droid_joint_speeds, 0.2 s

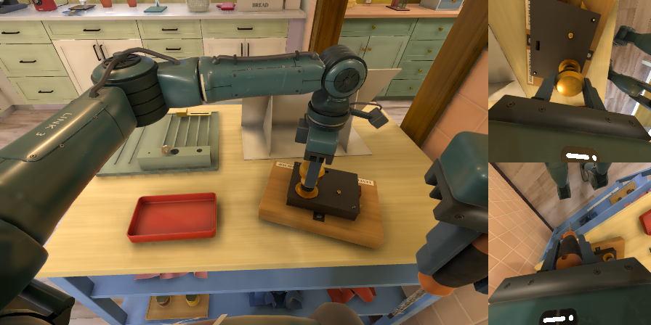R joints 146 39 -110 132 -45 78 82, 259 -120 267, -1 -1 -100, 3 100 -1, 33. L joints 92 14 -87 82 91 -93 -19, 485 12 136, 1 0 -100, -100 -4 -1, 49. Torso joints 382. Base. Head 19 42. Camera 108 28 477, 70 25 -67, 33 -94 0

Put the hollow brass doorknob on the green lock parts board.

[0.03, 0.00, 0.01, -0.03, 0.04, 0.03, -0.02, 1.00, 0.19, -0.01, 0.04, -0.04, 0.17, -0.10, -0.01, 0.64, -0.014, 0.000, 0.000, 0.00, 0.00, 0.00]
